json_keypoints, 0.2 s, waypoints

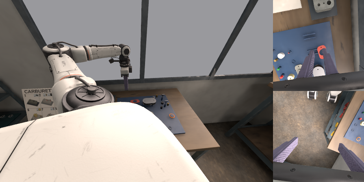R 441 4 423, 0 0 -100, 0 100 0, 128. L 223 638 187, 0 0 -100, 30 95 0, 26. Base. Head 70 38. Camera 100 81 586, 27 74 -61, 94 -34 0
{"right": {"points": [440.5, 4.5, 543.4, 440.6, -69.5, 423.4, 440.6, 78.5, 423.4]}, "left": {"points": [223.5, 637.1, 306.5, 230.1, 659.4, 186.6, 216.4, 615.7, 186.5]}, "base": [0.0, 0.0, 0.000], "head": [1.220, 0.662]}

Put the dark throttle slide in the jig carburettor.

{"right": {"points": [441.0, 4.6, 543.6, 441.0, -69.3, 423.5, 441.1, 78.7, 423.6]}, "left": {"points": [344.3, 561.2, 286.5, 351.2, 583.1, 166.6, 337.5, 539.4, 166.5]}, "base": [0.0, -0.1, 0.000], "head": [1.219, 0.662]}
